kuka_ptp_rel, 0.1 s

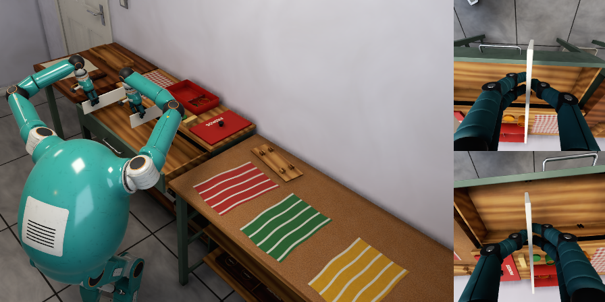R joints 131 28 -69 75 90 -103 12, 538 55 987, 18 -9 -98, 45 89 1, 0, tips 0 -8 145, 12 8 146, -12 8 146. L joints 102 87 -50 97 99 -96 -77, 545 332 983, 18 -9 -98, 42 91 0, 0, tips 0 8 145, 12 -8 147, -12 -9 146. Torso joints 367. Base. Camera -889 -903 2082, 75 26 -61, 37 -93 5

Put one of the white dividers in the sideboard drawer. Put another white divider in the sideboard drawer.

R: PTP_REL {A1 -0.23, A2 0.03, A3 -0.07, A4 0.16, A5 -0.14, A6 0.17, A7 0.06}
L: PTP_REL {A1 -0.06, A2 -0.51, A3 -0.16, A4 -0.48, A5 -0.38, A6 0.13, A7 -0.13}
